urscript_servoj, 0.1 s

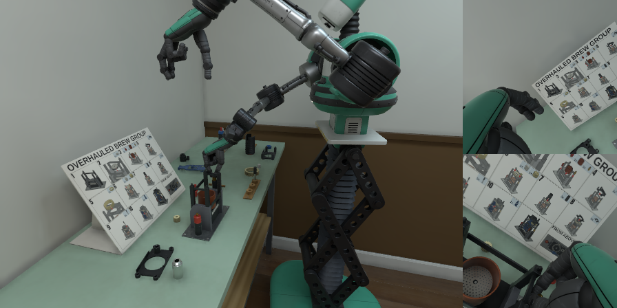R joints 61 -11 -86 70 23 -85 93, 454 190 146, 2 7 -100, 98 -18 0, 0, tips 18 41 123, 16 53 125, 7 45 63, -10 43 56, -22 42 51. L joints 83 78 -47 95 88 -89 6, 460 417 503, 0 -1 -100, -98 18 0, 80, tips 15 1 124, 24 -94 126, 7 -95 126, -10 -40 66, -22 -39 59. Torso joints 411. Base. Camera 278 1077 551, 12 -93 -35, -99 -12 -2
servoj([1.0733, -0.1835, -1.5007, 1.2156, 0.3967, -1.4870, 1.6290]) # right
rq_move(255) # right
set_thumb([0.018, 0.041, 0.123]) # right
set_index([0.016, 0.053, 0.125]) # right
set_middle([0.007, 0.045, 0.063]) # right
set_ring([-0.010, 0.043, 0.056]) # right
set_little([-0.022, 0.042, 0.051]) # right
servoj([1.4461, 1.3568, -0.8137, 1.6642, 1.5304, -1.5573, 0.1081]) # left
rq_move(41) # left
set_thumb([0.015, 0.001, 0.124]) # left
set_index([0.024, -0.094, 0.126]) # left
set_middle([0.007, -0.095, 0.126]) # left
set_ring([-0.010, -0.040, 0.066]) # left
set_little([-0.022, -0.039, 0.059]) # left
set_torso([0.411])
set_base([0.000, 0.000, 0.0000])

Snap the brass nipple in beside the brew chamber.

servoj([1.0702, -0.1774, -1.5017, 1.2249, 0.3997, -1.4951, 1.6302]) # right
set_thumb([0.018, 0.042, 0.123]) # right
set_index([0.017, 0.052, 0.125]) # right
set_ring([-0.011, 0.043, 0.056]) # right
set_little([-0.021, 0.041, 0.051]) # right
servoj([1.4462, 1.3588, -0.8132, 1.6697, 1.5309, -1.5578, 0.1115]) # left
set_index([0.024, -0.095, 0.126]) # left
set_ring([-0.010, -0.041, 0.066]) # left
set_little([-0.021, -0.039, 0.059]) # left
set_base([0.000, 0.000, -0.0002])
